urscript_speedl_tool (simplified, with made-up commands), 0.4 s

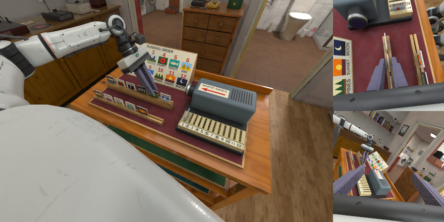R 372 109 19, -49 7 87, 78 -41 47, 128. L -60 381 456, 43 88 -20, -43 0 -90, 18. Base. Head 39 49. Camera 465, 0 75 66, 100 0 0

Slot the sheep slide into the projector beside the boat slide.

right: speedl(in_tool([0.000, 0.000, 0.000, 0.00, 0.00, 0.00]), a=5)
right: rq_move(0)
left: speedl(in_tool([-0.001, 0.001, 0.002, 0.00, 0.00, 0.00]), a=5)
left: rq_move(255)
set_base([0.000, 0.000, 0.000])
set_head([0.00, 0.00])
